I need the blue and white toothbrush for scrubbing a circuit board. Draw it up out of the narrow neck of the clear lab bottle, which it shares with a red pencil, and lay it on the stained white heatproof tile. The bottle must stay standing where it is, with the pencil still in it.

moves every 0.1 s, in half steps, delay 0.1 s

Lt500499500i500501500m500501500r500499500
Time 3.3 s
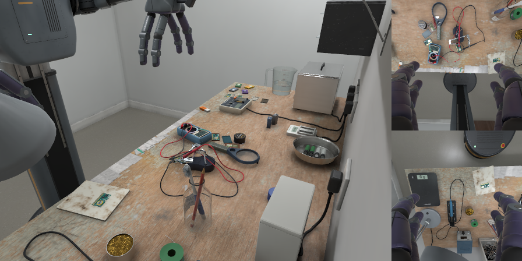C528 R403551354500600500552500586151t522413676i522587676m478587676r478413676e304455374 L479536444500600500448500414151t522588676i522412676m478412676r478588676e472484550

L498504491498500497500t500491500i500509500m500509500r500491500
L495510474497502492500t500488500i500512500m500512500r500488500
L491518452495504486500t500489500i500511500m500511500r500489500
L487524430493506480500t500493500i500511500m500511500r500489500
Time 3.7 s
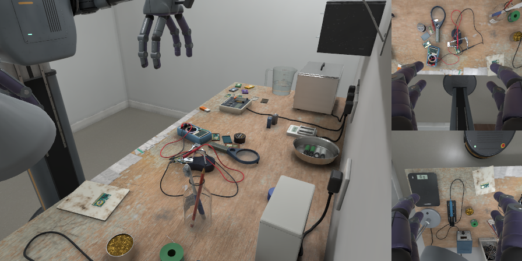C528 R403551354500600500552500586151t522413676i522587676m478587676r478413676e304455374 L478539439506600497447501415132t522576676i522424676m478424676r478576676e472484546

L486530415490506477500t500495500i500511500m500511500r500489500
L485532411488506474500t500495500i500511500m500511500r500489500
L488532411488506474500t500494500i500511500m500511500r500489500
L489534413488508474500t500493500i500511500m500511500r500489500
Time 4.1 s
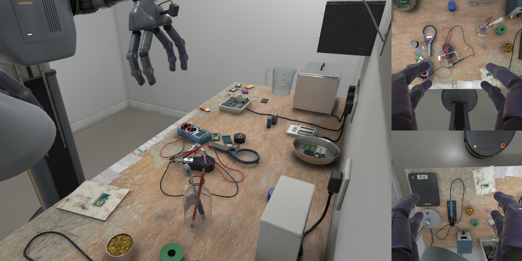C528 R403551353500600500552500586151t522413676i522587676m478587676r478413676e304455374 L476546419523597490444505418111t522568676i522438676m478438676r478562676e470484532

L489536413487508472500t500492500i500511500m500511500r500489500
L491536412487506472500t500491500i500511500m500511500r500489500
L492536410487508472500t500491500i500512500m500512500r500488500
L495538411485508471500t500491500i500512500m500512500r500488500
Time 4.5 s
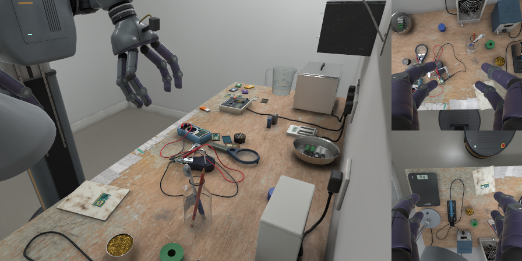C528 R403551353500600500552500586151t522413676i522587676m478587676r478413676e304455374 L474553399541589480440509420086t522557676i522452676m478452676r478548676e466485517

L500542414484508469500t500491500i500512500m500512500r500488500
L505542418484508469500t500491500i500512500m500512500r500488500
L512540426484508469500t500489500i500510500m500510500r500489500
L515540434486510468500t500488500i500506500m500506500r500494500
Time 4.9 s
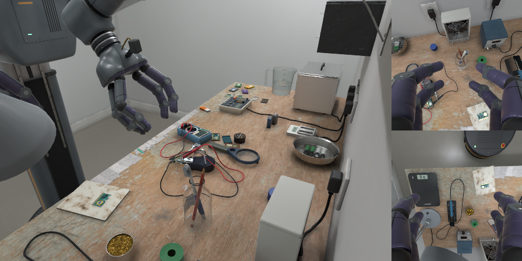C528 R403551353500600500552500586151t522413676i522587676m478587676r478413676e304455374 L476562381558575469439515422060t522545676i522466676m478466676r478534676e459488503

L519538445487510470500t500488500i500504500m500504500r500497500
L523534460487508472500t500499499i500503499m500503499r500497499
L522526473489506478500t500491497i500516495m500516495r500484495
L518518484491504484500t500495500i500500499m500500499r500499500
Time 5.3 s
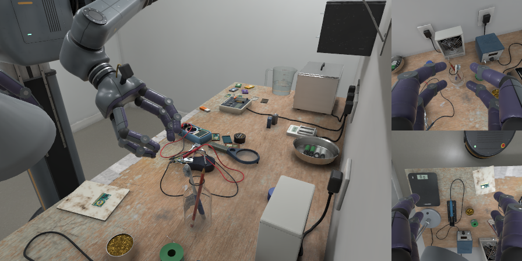C528 R403551353500600500552500586151t522413676i522587676m478587676r478413676e304455374 L480569371569560459438520424043t522535675i522473675m478473675r478527675e455492495

L512510493t500490498i500510497m500510497r500490497
L504502499498502497500t500500501i500492502m500492502r500508502
Lt500501501i500494502m500494502
hold
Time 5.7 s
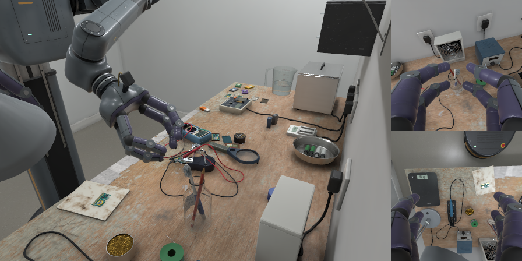C528 R403551353500600500552500586151t522413676i522587676m478587676r478413676e304455374 L482570370571556457438521425038t522530675i522473675m478473675r478527675e454492495

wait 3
L501500502
hold
hold
L502502499
L508508494
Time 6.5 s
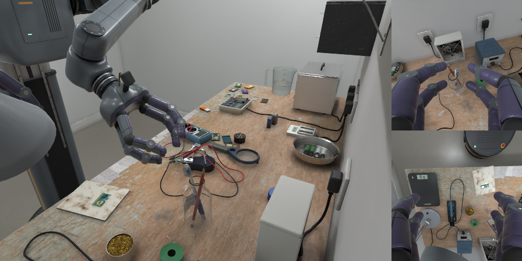C528 R403551353500600500552500586151t522413676i522587676m478587676r478413676e304455374 L482570370571556457438521425041t522530676i522470676m478470676r478530676e454493495

L516514488502500499500
L528524481
L536530475502502499500t500496500i500504500m500504500r500496500
L536530478t500495500
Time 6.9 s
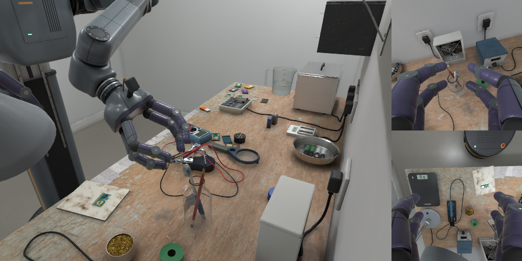C528 R403551353500600500552500586151t522413676i522587676m478587676r478413676e304455374 L487574366571556458438522425041t522530676i522470676m478470676r478530676e452497491

L528524481t500495500i500505500m500505500r500496500
L520516487t500495500i500505500m500505500r500496500
L512508493t500495500i500504500m500504500r500496500
L506504498t500495500i500504500m500504500r500496500
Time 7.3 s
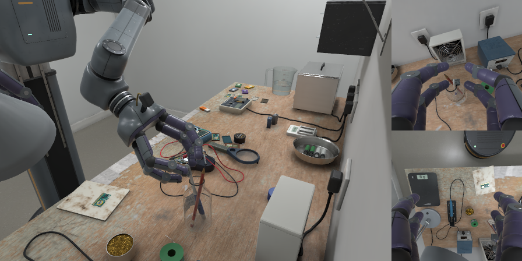C528 R403551353500600500552500586151t522413676i522587676m478587676r478413676e304455374 L493579362571556458437523425028t522523676i522476676m478476676r478525676e450501489

Lt500495500i500504500m500504500r500496500
Lt500495500i500504500m500504500r500496500
Lt500495500i500504500m500504500r500496500
Lt500495500i500504500m500504500r500496500
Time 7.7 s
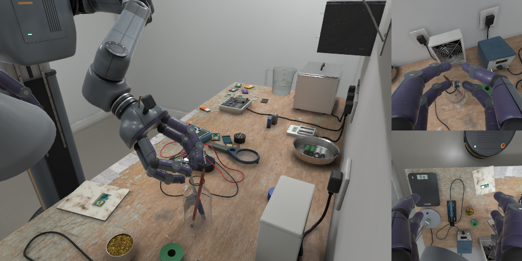C528 R403551353500600500552500586151t522413676i522587676m478587676r478413676e304455374 L493579362571556457437523425017t522517676i522481676m478481676r478520676e450501489

Lt500495500i500504500m500504500r500496500
Lt500495500i500505500m500505500r500496500
Lt500495500i500505500m500501500r500496500
Lt500495500i500505500m500499500r500501500
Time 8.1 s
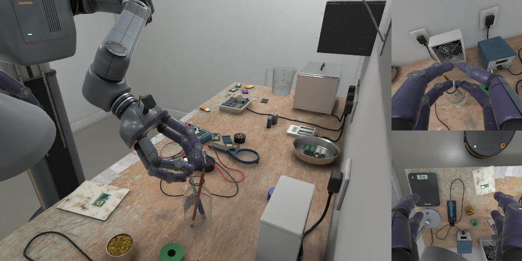C528 R403551353500600500552500586151t522413676i522587676m478587676r478413676e304455374 L493579362571556457437523425005t522510676i522486676m478484676r478517676e450501489

Lt500496500i500505500r500501500
Li500505500
Li500505500
Lt500497498i500504498m500505498r500495498
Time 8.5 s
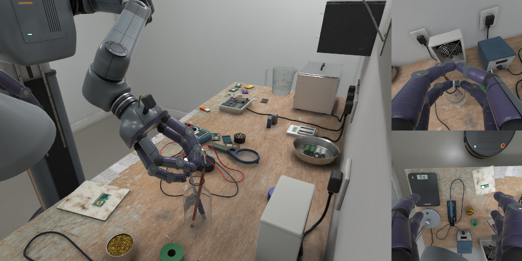C528 R403551353500600500552500586151t522413676i522587676m478587676r478413676e304455374 L493579362571556457437523425000t522507676i522490677m478483676r478518676e450501489

Lt500496498i500505497m500506498r500494498
Lm500506498
Lt500496499
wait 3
Li500504499
Lt500498499
Lt500498498i500504498
L499498498
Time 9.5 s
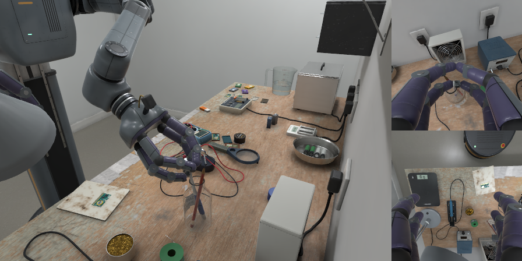C528 R403551353500600500552500586151t522413676i522587676m478587676r478413676e304455374 L493579362571556457437523425000t522506676i522490676m478484676r478516676e450501489

hold
hold
hold
L498494501
L497484500
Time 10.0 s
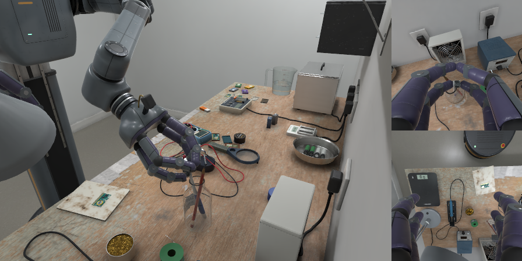C528 R403551353500600500552500586151t522413676i522587676m478587676r478413676e304455374 L493579362571556457437523425000t522506675i522490675m478484676r478516676e450501489

L499472498
L497462500
L495450496i500503499
L492440493
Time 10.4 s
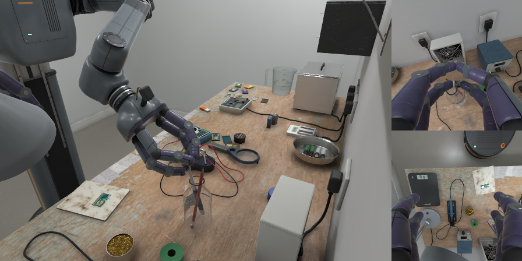C528 R403551353500600500552500586151t522413676i522587676m478587676r478413676e304455374 L492572362571556457437523425000t522506675i522490675m478484676r478516676e450497490

L487432492
L486428491t500498499
L484426489
L484422489
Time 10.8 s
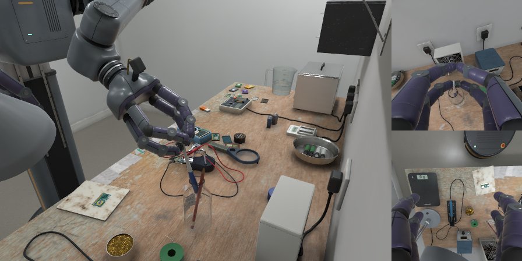C528 R403551353500600500552500586151t522413676i522587676m478587676r478413676e304455374 L490557360571556457437522425000t522506675i522490676m478484676r478516676e450490490

L482420489
L484424489
L488440491
L494460495
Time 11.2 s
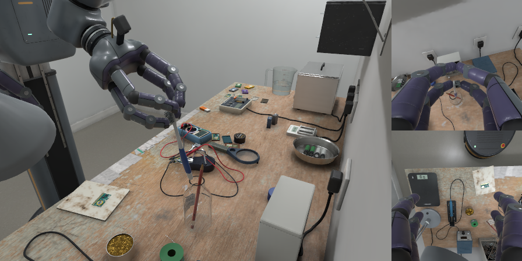C528 R403551353500600500552500586151t522413676i522587676m478587676r478413676e304455374 L486540357571556457437523425000t522507675i522490676m478484676r478516676e449483490

L496480498
L500494500
hold
hold
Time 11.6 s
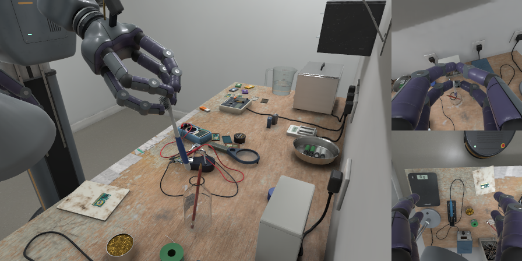C528 R403551353500600500552500586151t522413676i522587676m478587676r478413676e304455374 L485537357571556457437523425000t522507675i522490676m478484676r478516676e448482489

hold
L490498510502496506500
L479498521504494512500
L463502533506490521500
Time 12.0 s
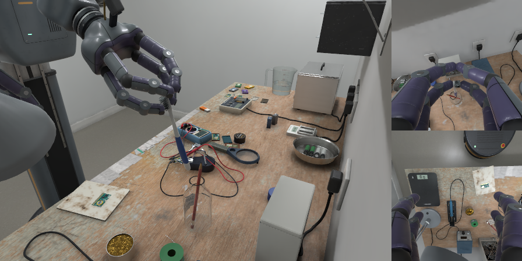C528 R403551353500600500552500586151t522413676i522587676m478587676r478413676e304455374 L484537358570559459438521424000t522507675i522490676m478484676r478516676e449482490

L448510544508484527500
L439520549509482531500
L438530550510482533500
L438540550510484533500
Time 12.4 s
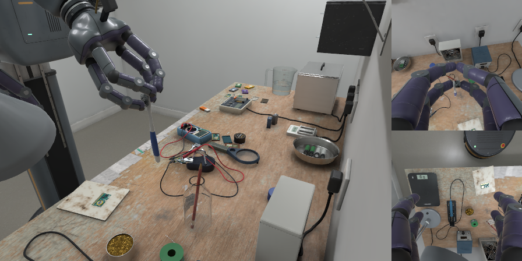C528 R403551354500600500552500586151t522413676i522587676m478587676r478413676e304455374 L472540368560574470443513419000t522507675i522490676m478484676r478516676e451482493

L438550550510484533500
L440556550510482533500
L442562549510482533500
L445568544510482533500
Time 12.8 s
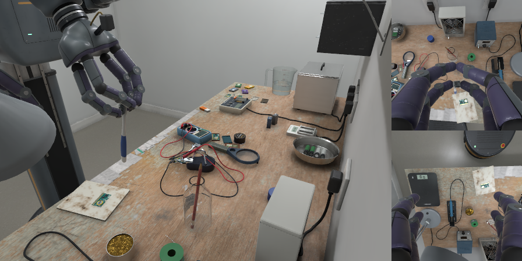C528 R403551353500600500552500586151t522413676i522587676m478587676r478413676e304455374 L458552380544588482451506413000t522507675i522490676m478484676r478516676e454488495

L451574542511482534500
L461580537509482536500
L468582534508484534500
L477580530509484531500
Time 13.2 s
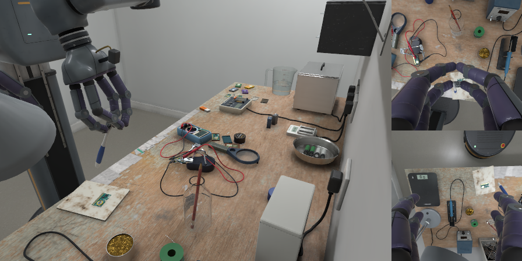C528 R403551353500600500552500586151t522413676i522587676m478587676r478413676e304455374 L447569389522597493462502407000t522507675i522490676m478484676r478516676e457500497

L488578524510484530500
L496576515507488525500
L504572509503492518500
L517566502502496509500
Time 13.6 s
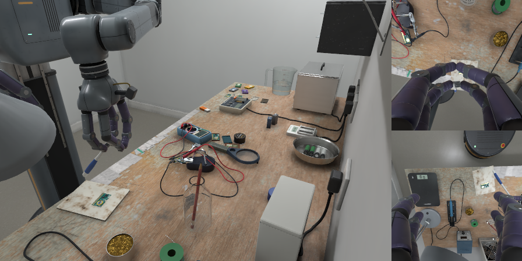C528 R403551353500600500552500586151t522413676i522587676m478587676r478413676e304455374 L445586393502600500472500404000t522507675i522490676m478484676r478516676e456511499

L528564497
L531562494
L530562493
L524562495
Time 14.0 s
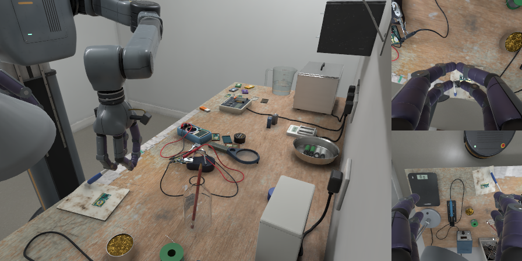C528 R403551353500600500552500586151t522413676i522587676m478587676r478413676e304455374 L450600393500600501473501404000t522507675i522490676m478484676r478516676e453517496

L515560496
L509556498
L503552500
L503546500
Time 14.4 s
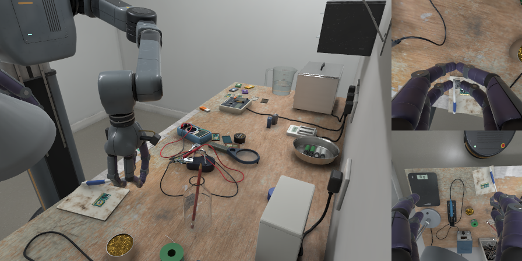C528 R403551353500600500552500586151t522413676i522587676m478587676r478413676e304455374 L453614392500600501473501404000t522507675i522490676m478484676r478516676e450523494

L503538500
L502526499
L498518501
L498510501
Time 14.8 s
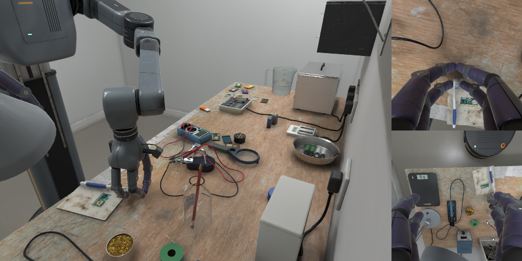C528 R403551353500600500552500586151t522413676i522587676m478587676r478413676e304455374 L454621392500600500473500404000t522507675i522490676m478484676r478516676e448526493

hold
hold
hold
L501496502t500500499i500501499m500504499r500496499
L501492502t500504500i500498500m500503500r500497500
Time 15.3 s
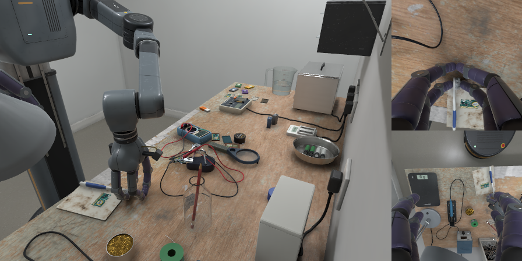C528 R403551353500600500552500586151t522413676i522587676m478587676r478413676e304455374 L453622392500600500473500404000t522507675i522490676m478484676r478516676e448526493

L500480500t500516500i500487500m500494500r500506500
L500468500t500524501i500478501m500485500r500514500
L500446500m500484500r500515500
L500428500i500489500m500490500r500509500
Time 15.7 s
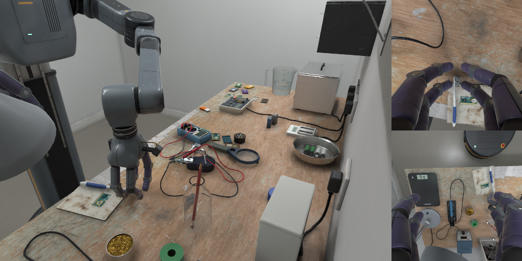C528 R403551353500600500552500586151t522413676i522587676m478587676r478413676e304455374 L454617392500600500473500404032t522527676i522475676m478475676r478525676e450523495

L500414500t500502500
L498412501
L498420501
L500434500t500499500i500501500
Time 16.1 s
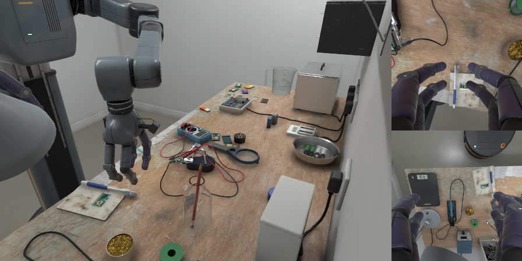C528 R403551354500600500552500586151t522413676i522587676m478587676r478413676e304455374 L453598392500600500473500404044t522532676i522469676m478469676r478531676e455514497

L500454500
L500470500
L500486500
L500496500
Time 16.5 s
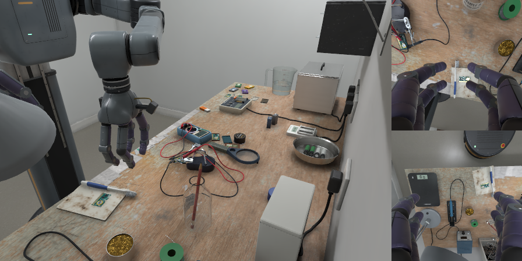C528 R403551353500600500552500586151t522413676i522587676m478587676r478413676e304455374 L454589392500600500473500404042t522531676i522469676m478469676r478531676e455511497

hold
hold
hold
hold
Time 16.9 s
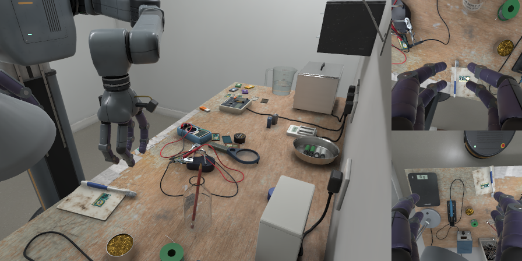C528 R403551353500600500552500586151t522413676i522587676m478587676r478413676e304455374 L453589392500600500473500404042t522531676i522469676m478469676r478531676e455511497

hold
hold
hold
hold
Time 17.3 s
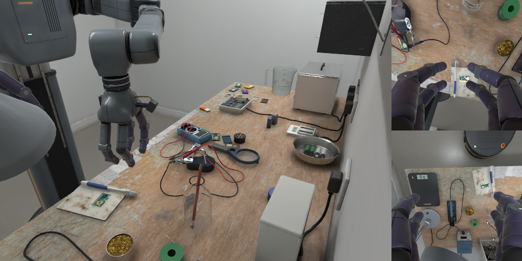C528 R403551353500600500552500586151t522413676i522587676m478587676r478413676e304455374 L453589392500600500473500404042t522531676i522469676m478469676r478531676e455511497

done
